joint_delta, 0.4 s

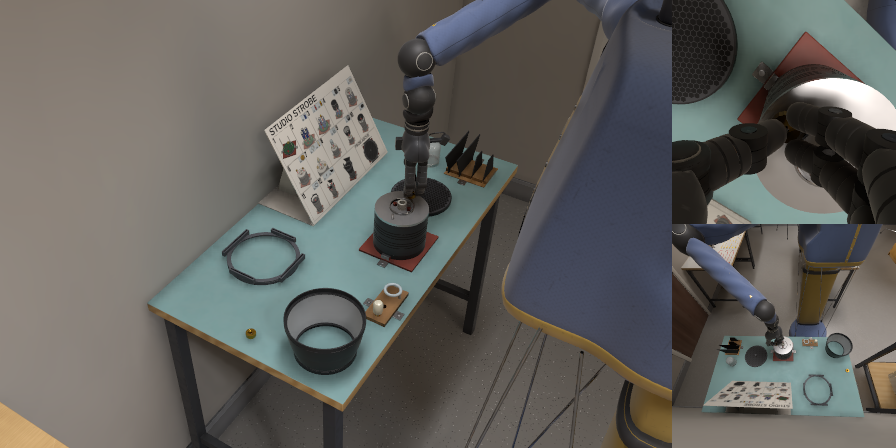R joints 78 62 -106 115 -68 -17 16, 574 -390 922, 0 0 -100, -57 82 0, 0, tips 0 -10 176, 15 11 178, -15 12 179. Torso joints 916. Base. Camera -36 996 2070, 40 -65 -65, -85 -52 0

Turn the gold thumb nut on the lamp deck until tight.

R484499514495498497729500t500510496i500491496m500489496 B500500500
